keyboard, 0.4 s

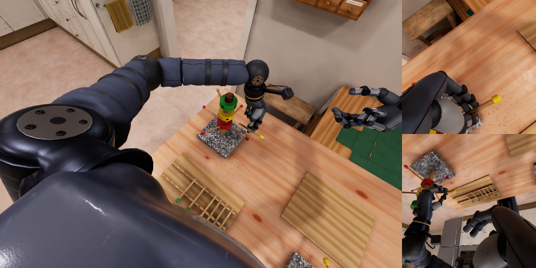R 358 328 286, -96 -7 27, -15 94 -29, 42, tips 15 18 125, 24 76 126, 7 75 125, -9 40 66, -21 39 59. L 189 553 355, -24 82 -52, -64 -53 -55, 3, tips 15 -36 124, 24 -54 126, 6 -55 125, -10 -42 56, -22 -42 51. Base. Head 38 59. Camera 762, 0 86 51, 100 0 0

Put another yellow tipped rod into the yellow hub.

L> d32 f2 w53 k3 q22 j7 x3
